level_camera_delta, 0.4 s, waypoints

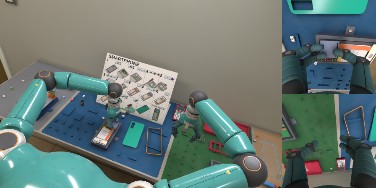R 268 753 603, -1 100 2, -90 -2 44, 56, tips 0 -37 145, 12 36 147, -12 36 147. L -68 847 728, -2 100 -1, -32 -1 -95, 18, tips 0 17 129, 12 -23 130, -12 -12 130. Base. Camera 881, 6 65 76, 100 -9 0

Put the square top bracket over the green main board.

R500500500500500500501t500500500i500500500m500500500 L500501500500498500492t500496500i500499500m500508500 B500500500
